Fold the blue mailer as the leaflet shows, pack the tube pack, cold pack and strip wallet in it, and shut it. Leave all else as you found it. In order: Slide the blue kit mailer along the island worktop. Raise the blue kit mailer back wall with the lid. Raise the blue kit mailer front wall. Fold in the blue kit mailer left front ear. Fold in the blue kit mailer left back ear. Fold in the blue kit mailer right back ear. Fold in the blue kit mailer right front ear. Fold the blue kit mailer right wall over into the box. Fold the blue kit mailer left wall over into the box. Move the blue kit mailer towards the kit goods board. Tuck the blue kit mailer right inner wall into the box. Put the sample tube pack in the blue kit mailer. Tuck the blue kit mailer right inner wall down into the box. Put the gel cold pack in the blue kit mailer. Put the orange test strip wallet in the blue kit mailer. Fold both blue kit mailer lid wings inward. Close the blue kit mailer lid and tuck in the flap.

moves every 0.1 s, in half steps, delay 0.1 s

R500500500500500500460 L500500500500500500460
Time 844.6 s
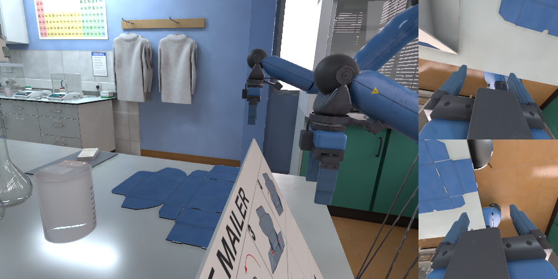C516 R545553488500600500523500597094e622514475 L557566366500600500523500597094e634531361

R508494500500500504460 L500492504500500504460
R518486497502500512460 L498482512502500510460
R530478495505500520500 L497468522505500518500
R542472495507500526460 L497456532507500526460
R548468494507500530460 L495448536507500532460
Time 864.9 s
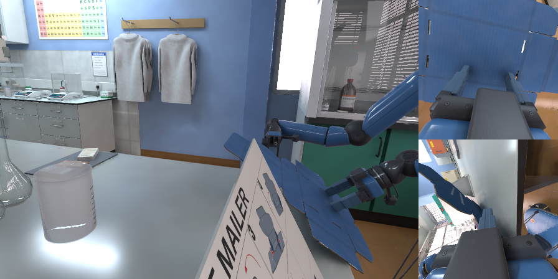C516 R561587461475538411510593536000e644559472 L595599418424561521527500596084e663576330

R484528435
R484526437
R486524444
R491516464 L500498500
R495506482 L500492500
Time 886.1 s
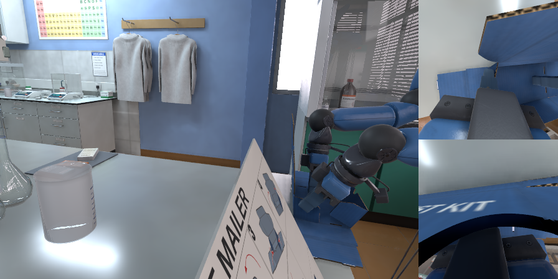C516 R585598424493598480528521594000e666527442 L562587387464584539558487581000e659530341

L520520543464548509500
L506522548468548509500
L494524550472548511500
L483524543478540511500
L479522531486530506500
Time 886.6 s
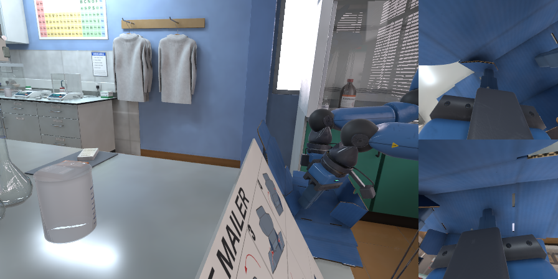C516 R585598424494598480528521594000e666527442 L566593399469591527587516546000e654529344

L483514517494518504500
L492504504498508502500
L504492490
L511482476
L509476460506498502500
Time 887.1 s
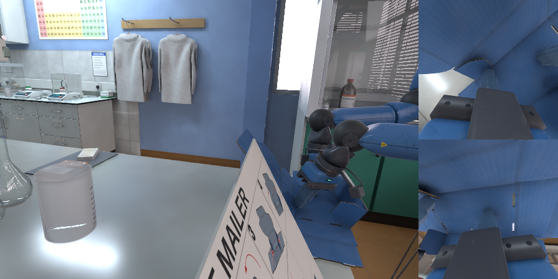C516 R585598424494598480528521594000e666527442 L565593400469591527591521535000e652529345

L500474448510498502500
L486478444508500502500
L472484447504500502500
L466490457
L469494473
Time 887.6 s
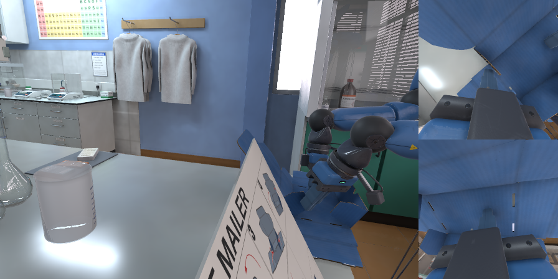C516 R585598424493598480528521594000e666527442 L562587387467589532591520537000e656530342

L480498487
hold
hold
hold
hold
hold
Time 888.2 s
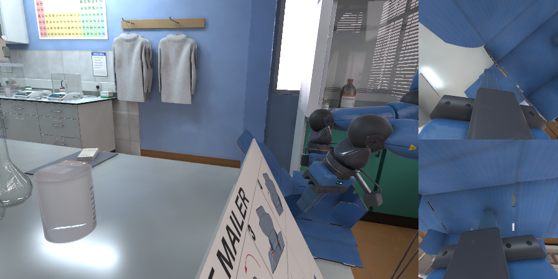C516 R585598424494598480528521594000e666527442 L559586384467589532591520537000e654529342

L498504502
L498506502
hold
L496502500
hold
L496500500
L504494498496508494500
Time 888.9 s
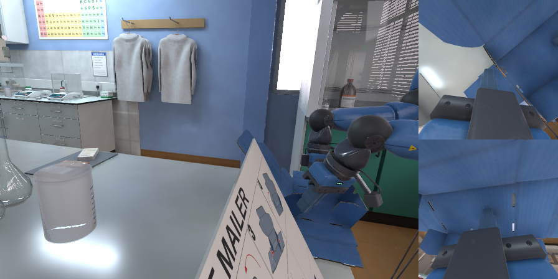C516 R585598424494598480528521594000e666527442 L559586384467589532591520537000e654529342

L512486496490520490500
L520474491481532485500
L526466491475542477540
L520466501475546473540
L512474514475548471540
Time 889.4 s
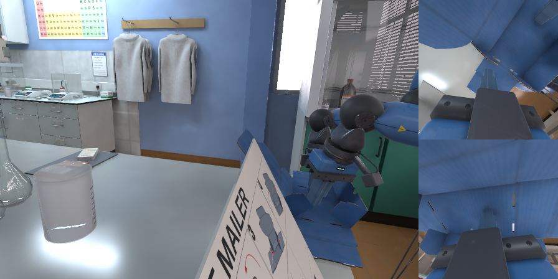C516 R585598424493598480528521594000e666527442 L565579382490597522600509504007e646528345

L505482526475546469540
L499488534477544467540
L495492530483536473540
L495494520487524482540
L496498510494512492529
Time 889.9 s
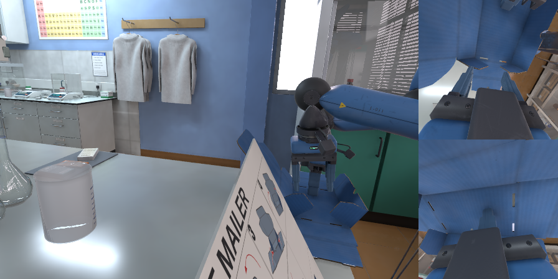C516 R585598424494598480528521594000e666527442 L566575389518598503594484471072e629523354

hold
hold
hold
hold
L496512500500498498500
L498522500
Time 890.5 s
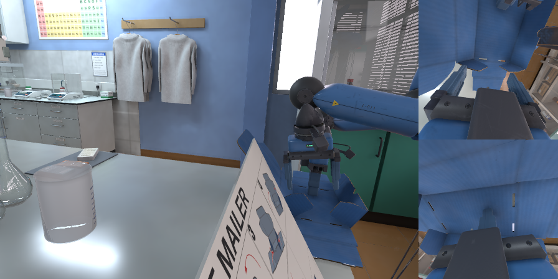C516 R585598424494598480528521594000e666527442 L566575390520598501593482468094e627522356

L498526500
L502524498
L508516496
L518510493
L522508493
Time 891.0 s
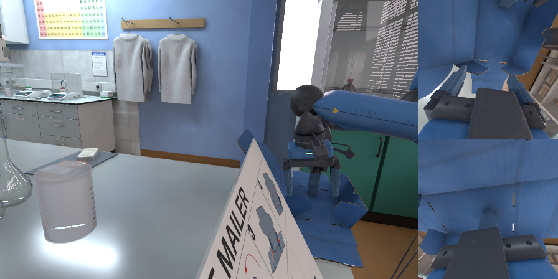C516 R585598424493598480528521594000e666527442 L567579389519598501593482469094e628522355

L524510493498500496500
L522512493
L522514493
L522516493
L520516493
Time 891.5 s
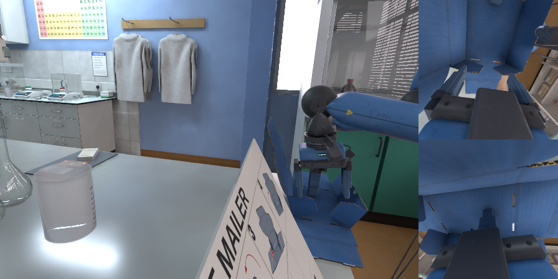C516 R585598424493598480528521594000e666527442 L574580387519598501593483469094e635525352

L516520493500500502500
L512522496502500508495
L506524498504498510500
L498524500504498512484
L492524502
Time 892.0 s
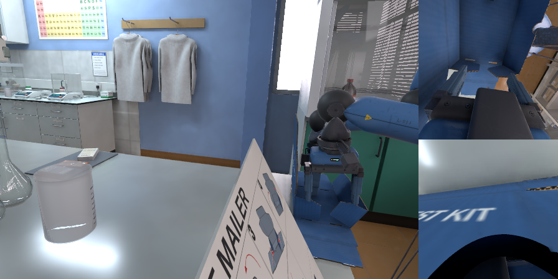C516 R585598424493598480528521594000e666527442 L577582386510599505595492469093e643528349

L488528504500500502472
L488530506500500504500
L492528508502500506500
L494528514502500506500
L497530518502500504500
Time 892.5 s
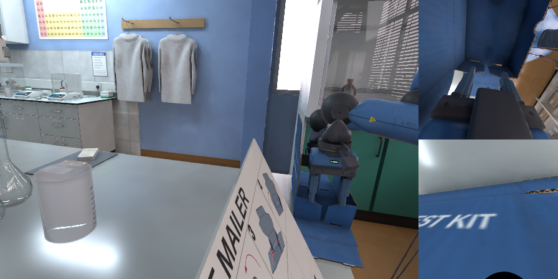C516 R585598424493598481528521594000e666527442 L575583387504600506595498470058e643528349

L499532518500500500500
L501532516
hold
hold
hold
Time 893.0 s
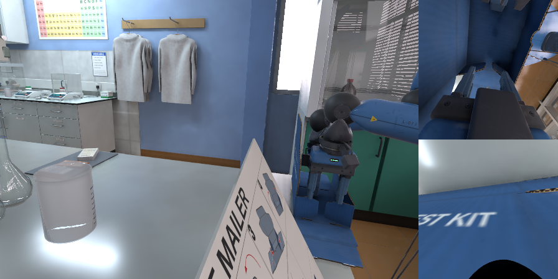C516 R585598424493598480528521594000e666527442 L576584391501600507595501470058e644528349

hold
R504510498500502496500
R502496498
R500476498
R496458502498502500500 L496528498
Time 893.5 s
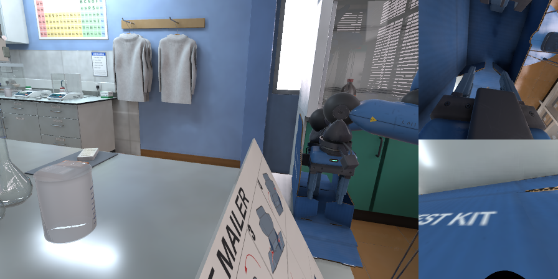C516 R585598424493598481529520593000e667527442 L576584391501600507595501469058e644528349

R505456524496504510500
R514464552493506520500
R520480569491508526500
R523494577489510530500
R517502575489510532500
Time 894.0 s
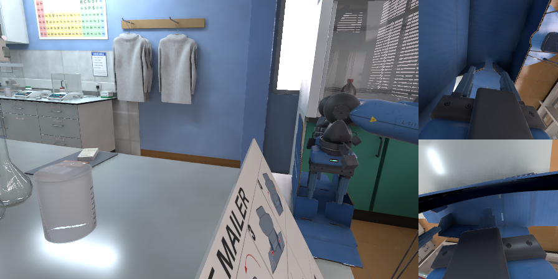C516 R590587435476594476530531590000e685530445 L576584391501600507595501469058e644528349

R506506570491512532500
R496510560493514532500
R488512554495514532500
R482512553495514530500
R476512553493514530500
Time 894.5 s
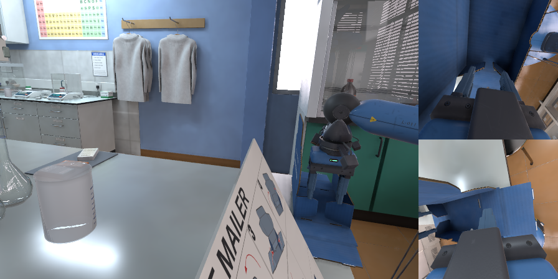C516 R592588451448581474528545585000e697529442 L576584391501600507595501469058e644528349

R456512552489512526500
R432508548485510521500
R413504537482506513500
R409502517484502507500
R427502481490500502500
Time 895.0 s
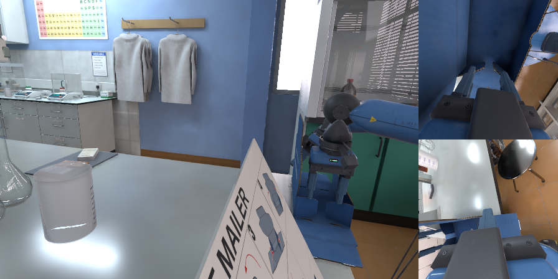C516 R576589465428563470524562575000e683529447 L576584391501600507595501469058e644528349

R456504451
R498508450
R533510465
R549508476502500498500
R551508478506500496500
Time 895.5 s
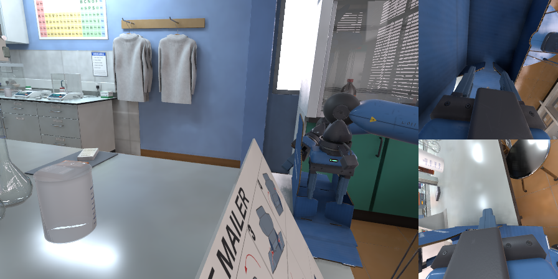C516 R573590456428562468523564573000e685529446 L576584392501600507595501469058e644528349

R547508472516498491500
R541506463524496487500
R528508453527496485500
R516510447529498485500
R500510446531498485500
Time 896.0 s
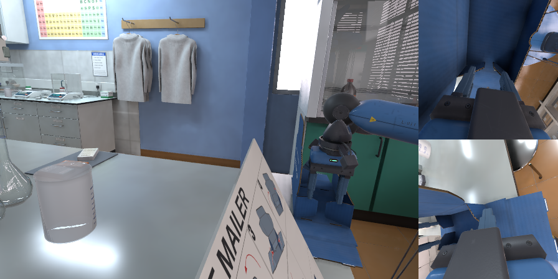C516 R586591447434572478527549583000e699529442 L576584392502600507595501469058e644528349

R488510448531496485500
R474510453529498485500
R465510459526500487500
R455506470516500491500
R451504480
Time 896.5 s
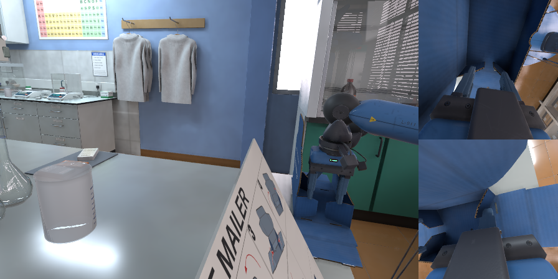C516 R582593433445584501531519593000e689530444 L576584392502600507595501469058e644528349

R464504489500498498500
R482504497
R500502502
R516500507
R533496521494500502500
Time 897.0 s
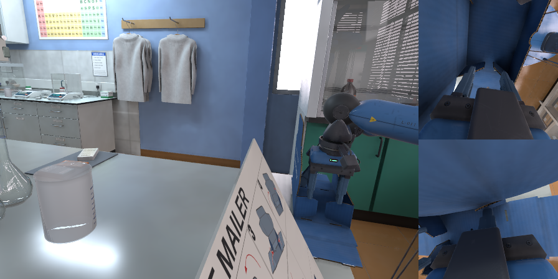C516 R577593431446584502530518594000e685530444 L576584392501600507595501469058e644528349

R539496533488500504500
R532494547488502504500
R518494555490502504500
R504496550
R493500538
